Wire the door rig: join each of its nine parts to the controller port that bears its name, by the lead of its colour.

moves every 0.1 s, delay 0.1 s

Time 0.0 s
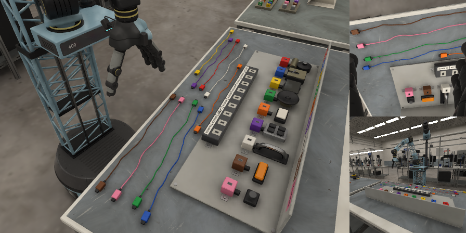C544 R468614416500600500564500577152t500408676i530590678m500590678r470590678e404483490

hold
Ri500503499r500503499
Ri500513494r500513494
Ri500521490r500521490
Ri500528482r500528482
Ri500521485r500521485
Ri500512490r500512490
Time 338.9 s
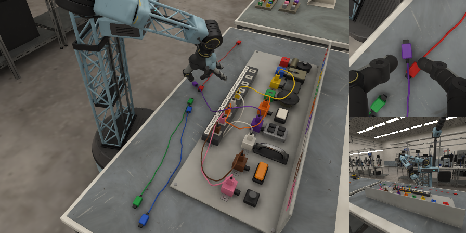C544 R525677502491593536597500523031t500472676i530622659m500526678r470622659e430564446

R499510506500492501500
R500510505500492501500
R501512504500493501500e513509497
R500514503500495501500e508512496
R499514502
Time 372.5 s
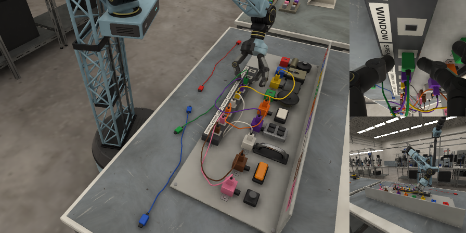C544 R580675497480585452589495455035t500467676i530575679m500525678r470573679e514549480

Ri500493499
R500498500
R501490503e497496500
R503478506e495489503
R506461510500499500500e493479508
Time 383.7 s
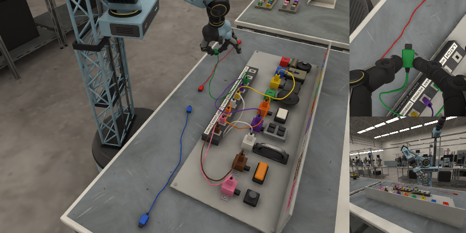C544 R545648514516590540597479508014t500480676i530595676m500518678r470594676e436530462

R515497534502526496500
R514497533502523496500e520464533
R516497534502519496500e526466535
R517497537502514496500e533468538
R519497541501510496500e538469541
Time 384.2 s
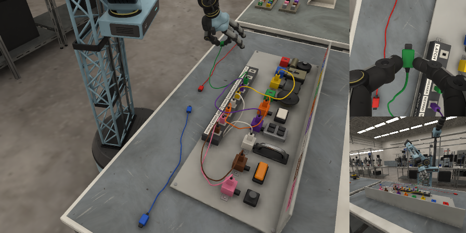C544 R554646531536588531591474467014t500480676i530595676m500518678r470594676e446510479

R520497541501507496500e538474540
R519498539502504496500e536480536
R519498536502502496500e534485533
R519500533501501496500e533488531
R518503528500501496500t500510496i500499500m500484494e533492528
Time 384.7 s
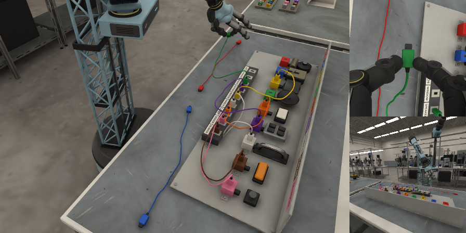C544 R564645551545584530586470458014t500480676i530595676m500518678r470594676e465497498

R518506524500501497500t500512496m500482493e532495526
R517507522500501498500t500511496m500484494e531498524
R518509521501501498500t500512495m500481492e531501521
R521514517500501498500m500482493e534506516
R523519513500501498500t500509497m500486495e537512511
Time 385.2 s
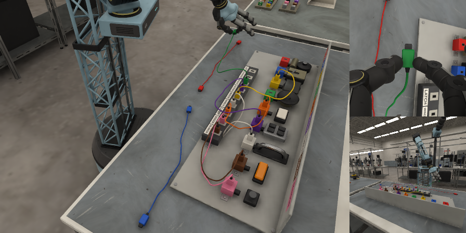C544 R572648562548582530584467457014t500480676i530594676m500518678r470594676e481495511

R524521511500501498500t500508498m500488496e538515507
R526528508t500509497m500485495e542522502
R532539502499501498500t500511496m500483494e549532498
R535546496t500512495m500481492e551539495
R532545492t500513495e544539493
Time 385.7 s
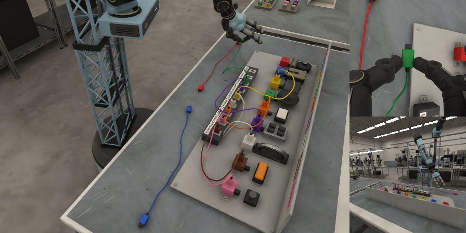C544 R588665567551581529582464456014t500480676i530594676m500518678r470594676e503506513

R524536492
R517526493
R510514496
R504506498
Rt500509497m500487495
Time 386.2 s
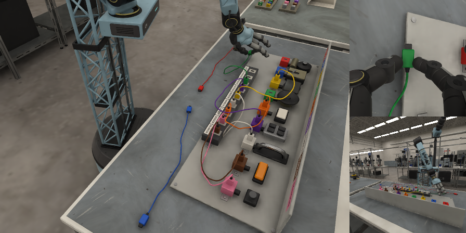C544 R598679564552581529582464456014t500480676i530594676m500518678r470594676e518521509

Rt500506498m500491497
hold
R501500503t500506498i500501500m500491497
R504502506r500501500
R506505509501499499500
R508509509
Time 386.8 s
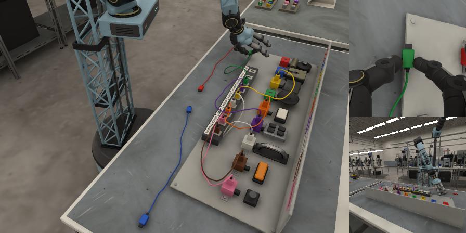C544 R598679564552581529582463455015t500480676i530594676m500518678r470594676e519522510

R507509506
R505507504
R502505501
R501505499
R501505498502499499500
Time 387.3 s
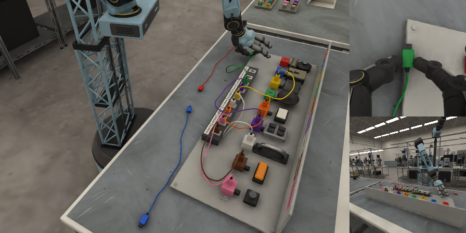C544 R601683568552580530582463456015t500480676i530595676m500518678r470596676e523526511

R501504499506497497500e493523463
R500504497510496495500m500490496e486536443
R501504497512495494500t500508497m500487495
R501504498512495494500t500510496m500485494
R501504498511495493500t500511496m500483494r500499500
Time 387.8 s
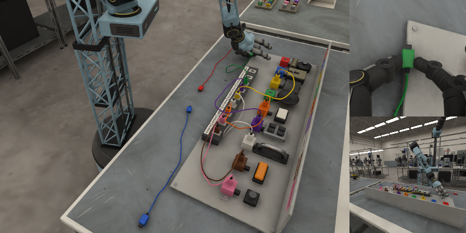C544 R602685567554573541582464456015t500480676i530595676m500518678r470595676e519538492

R501505498511495494500t500512495m500481492
R501504499510496494500m500480492
R501504498509496495500
R501504499509496495500
R502505498509497495500
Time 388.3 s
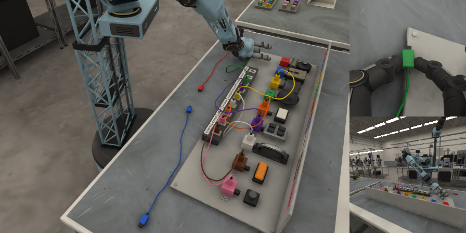C544 R602686567557561555582463456014t500481675i530595676m500518678r470594676e505566465

R502505498509497495500
R502505499508497496500
R502505499508497496500
R502506499507497496500
R501505499506497496500
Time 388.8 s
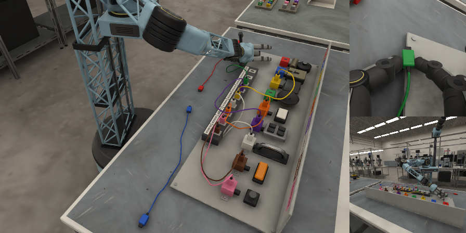C544 R603687567557547567582463456014t500481675i530595676m500519678r470594676e488599451

hold
Re495514500
hold
hold
hold
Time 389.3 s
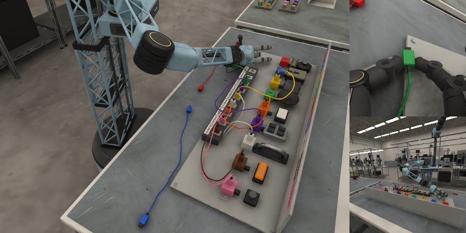C544 R603687567557541571582463456014t500482675i530595676m500519678r470594676e480615449

R501503499500500500500
hold
hold
hold
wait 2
R500494501496498499500
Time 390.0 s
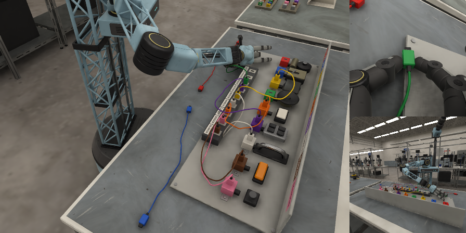C544 R603687567557540571582463456014t500481675i530595676m500519678r470594676e480616449

R499484501491495498500t500519492i500504498m500465482r500504498
R499472502488493496500t500530485m500452469
R498467502486492495500t500525488i500499500m500458475r500500501
R498465502485491495500t500520492i500494503m500466482r500494503e515431510
R500467501484492496500t500516494i500494503m500471486r500494502e514433514
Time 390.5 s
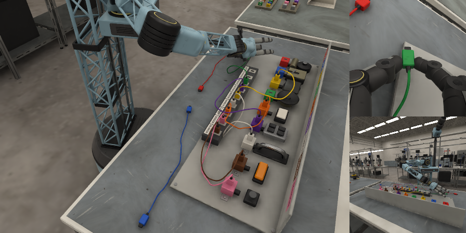C544 R602678567553548569583453469013t500481675i530597675m500517678r470598675e486594450

R501470499484493497500i500498501r500498501e513436518
R502472497484493498500e511439520
R503473495483494498500e508442522
R503474488481495499500e504442524
R502475481479497501500e500445524
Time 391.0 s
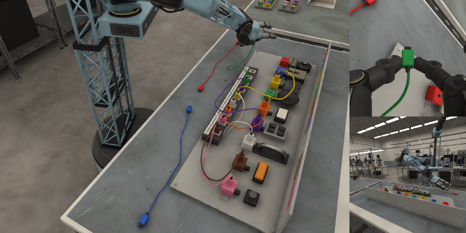C544 R602664566548562561582444492014t500481675i530593677m500517678r470594677e492562459

R502478475477498503500t500519492i500501499m500469484r500500499e498453522
R502481470476501505500t500523490m500464480r500501499e500454526
R502483466475503507500t500527487m500459475e504449534
R502484459475507509500t500530485i500501500m500454471e506446541
R502484451476512511500t500533482m500450466e508450544
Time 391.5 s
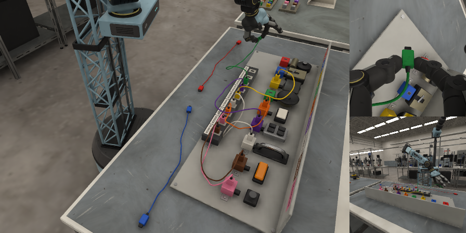C544 R603653552543585531585451518013t500481675i530594676m500517677r470594676e492536472

R501485445478517512500t500536479m500446461e509459542
R502485442479519511500e511469537
R501487441481521510500t500536480e513479532
R502488440483523510500e515487527
R502490439484524509500e519494522
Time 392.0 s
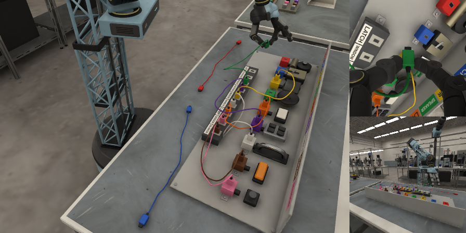C544 R604646527530595491595471509012t500482675i530595676m500517677r470595676e496517491

R502493439484524508500e522501518
R502498439485523507500e524508512
R501506440487521506500e524516505
R501523448491516506500e526526496
R501543459495511506500e528536490
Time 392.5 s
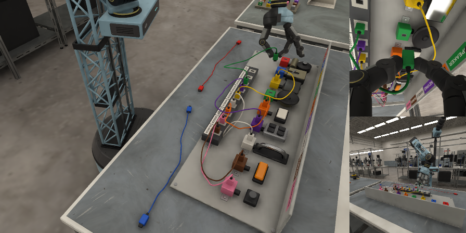C544 R605642492504590457595483473012t500482675i530595676m500517677r470595676e506519497

R501554474499506506500e528539488
R500554487501503505500e525537490
R499542496501501504500e519529493
R499530499e513521496
R500515500500500501500
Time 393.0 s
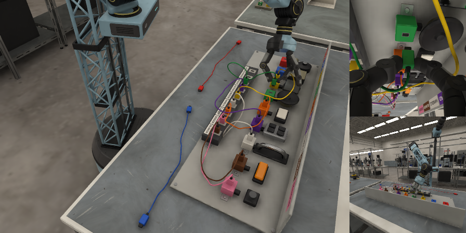C544 R605664480490589455592491462012t500482675i530595676m500517677r470595676e518536493

Rt500532483i500498501m500450466r500498501
Rt500528486i500494502m500457475r500494503
Rt500523489i500492503m500464481r500491503
R500500500t500518492m500471486r500494502
Rt500517493i500500501m500473488r500499500
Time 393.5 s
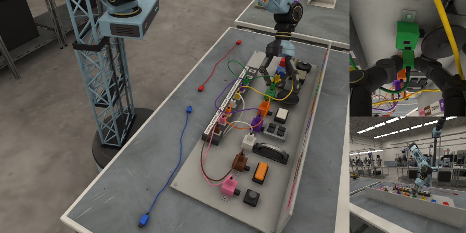C544 R605668480490589455592492462013t500482675i530591677m500518677r470592678e520539492

R500501500500500501500i500504499r500505498
R500502501500501502500
R501504501499502503500i500504498r500505498
R501504501498502504500
R501504501498502503500
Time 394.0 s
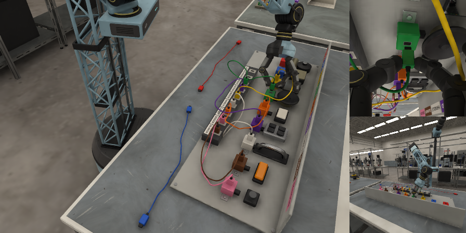C544 R605669480487588455592494461013t500481675i530592678m500518678r470592677e521540493

R501503501499502502500
R501502500499501501500
R501503500
R500504500
R499504500
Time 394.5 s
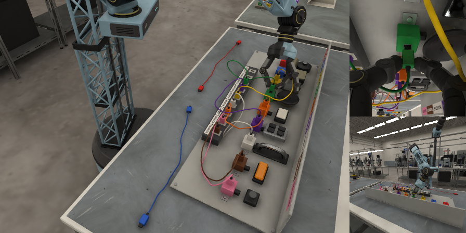C544 R605671480483587453591496459013t500481675i530594677m500518678r470593677e525543494

R499504500
R500504500
R500504500t500520492i500501499m500470486r500501500
Rt500523489m500464481
Rt500527487m500459477
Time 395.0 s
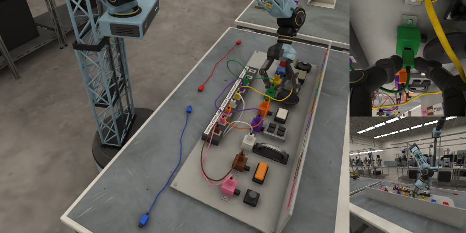C544 R605672480483587453591496459013t500481675i530594677m500518678r470594677e525544494

Rt500530484m500455472
Rt500533482m500451468
R500504500t500536479m500447463
R500506500
R500508499
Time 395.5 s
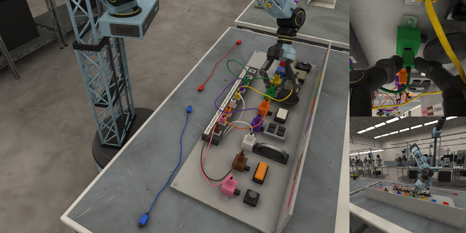C544 R605672480483587453591496459012t500482675i530595676m500518677r470594677e525544494

R499509499
R499510499
R500510499
R500508500
hold
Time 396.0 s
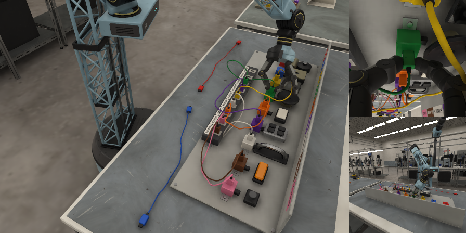C544 R605674480483586453591496459012t500482674i530595676m500518677r470594677e526545495

R500507500
R500504500
R500503500e499504496
R500503500
hold
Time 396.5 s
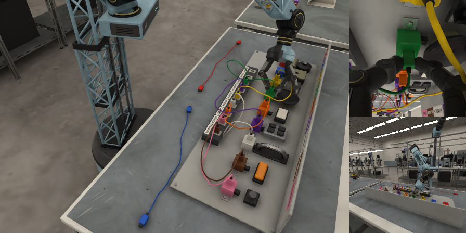C544 R605674480483586453591496459012t500482674i530595676m500518677r470594677e526545494

hold
Rt500532483i500503499m500451468r500503498
Rt500515493i500514493m500471486r500515492
Rt500496500i500518490m500499498r500517491
Rt500488502i500522486m500509501r500522486
Rt500488502i500519487m500511501r500518487
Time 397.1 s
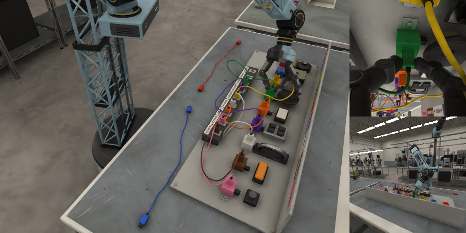C544 R605674480483587453591496459015t500480674i530608669m500518677r470608669e525545494

Rt500488502i500514490m500512502r500514489
Rt500495501m500505501
Rt500499500m500501500
Rm500498500
Ri500502498
hold
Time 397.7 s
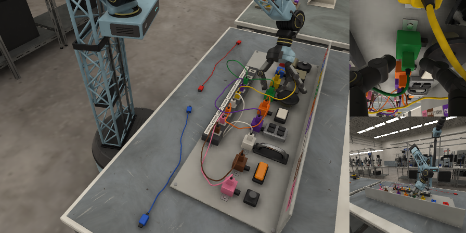C544 R605675480483587453591496459036t500469676i530623659m500528678r470625657e526546494

hold
R503490505t500502500i500502498m500498500
R505479510t500504499i500501499m500494498r500499501
R509462518t500502500i500502498m500499500r500501500
R510452523501500500500i500503497e495477513
R509447531502501499500e492475513
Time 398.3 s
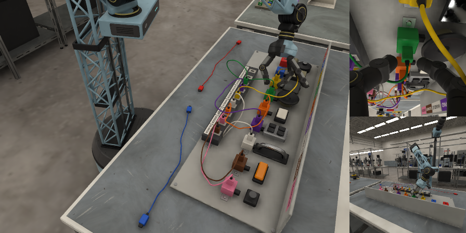C544 R607667484483587453591496459029t500472676i530622659m500524677r470625657e525541497

R504452538503502499500m500501500e491475513
R500468549505503498500e494479514
R496485559506503497500e498484513
R493499563507503496500e500490512
R492505564507504496500e502493511
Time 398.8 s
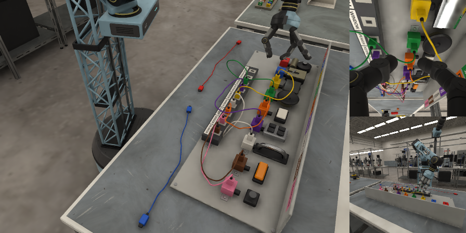C544 R609648502485590458590495457031t500472676i530622659m500526678r470624658e522529504

R491508563508504496500e504496510
R491509563508504496500e505497510
R491510564508504497500e506499510
R491510564509504497500e507501511
R492510564509504497500e507501511
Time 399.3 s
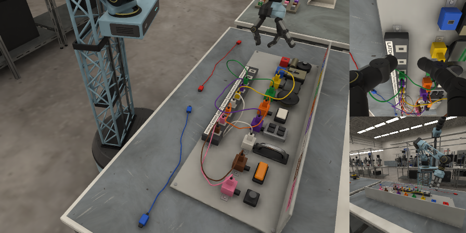C544 R604651539490595471586494450031t500472676i530622659m500526678r470624658e524527510

R491509563508504496500e508502512
R491510563508504496500e510502512
R491512563509503497500e511504513
R492515561509503497500e513507514
R492519560508504497500e515510516
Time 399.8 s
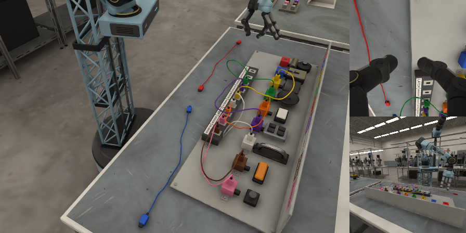C544 R600656572494599485582497444031t500472676i530622659m500526678r470624658e529527517

R492524559507503497500e519513519
R492528557506502498500e521516522
R493531550504502498500e522518524
R494530542503501499500
R496524530
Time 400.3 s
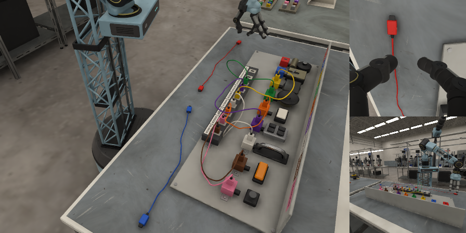C544 R596669601497600496579499439031t500472676i530622659m500526678r470624658e539534528

R497517519
R499508508
hold
hold
hold
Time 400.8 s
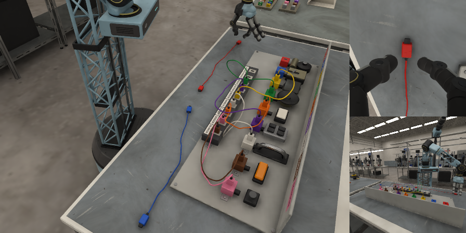C544 R594677611498600497579500439031t500472676i530622659m500526678r470624658e544539535

R498506498
R497513497
R497518497501500501500e506513496
R498519498e506514496
R499517498e505511498
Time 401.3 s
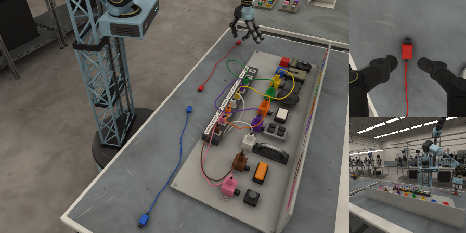C544 R594681610497600498579501439031t500472676i530622659m500526678r470624658e545541534

R499513499e504507501
R499508500
R500506500
hold
hold
